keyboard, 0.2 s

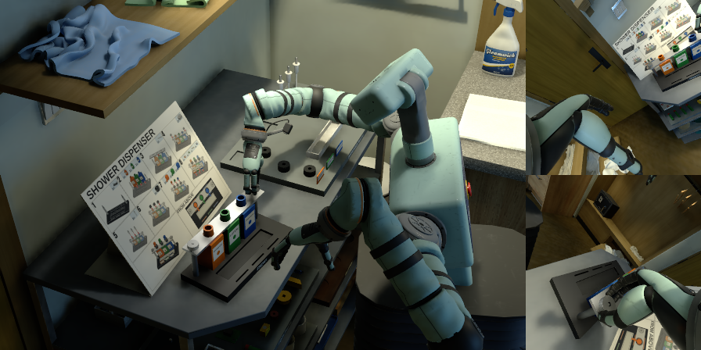R -48 1206 1505, 0 100 0, -27 0 -96, 23, tips 13 21 105, 20 57 106, 5 57 106. L 56 1015 1031, 0 100 0, 99 0 -15, 81, tips 13 10 103, 18 -89 104, 3 -90 105. Base. Camera 1329, -1 61 79, 100 2 0

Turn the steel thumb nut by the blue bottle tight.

R> e2 x5 thumb 0 3 1 index 0 -3 1 middle 0 -2 1
